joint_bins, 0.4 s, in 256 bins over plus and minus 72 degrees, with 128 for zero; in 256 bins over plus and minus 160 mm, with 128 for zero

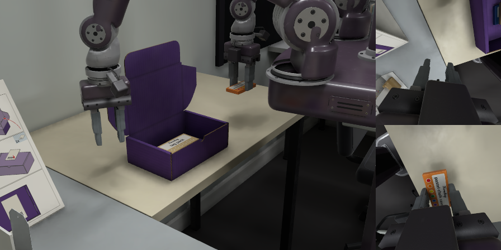R joints -13 13 41 116 -3 11 -61, 318 -132 130, -1 -1 -100, 98 -22 -1, 44. L joints 29 48 -12 119 -1 25 -70, 399 375 153, 0 0 -100, -67 -74 0, 36. Torso joints 749. Base. Camera -163 1014 543, 46 -79 -40, -87 -50 -1

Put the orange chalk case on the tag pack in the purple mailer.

102 144 120 106 130 143 149 93 128 128 128 128 128 128 128 97 128 128 128 128
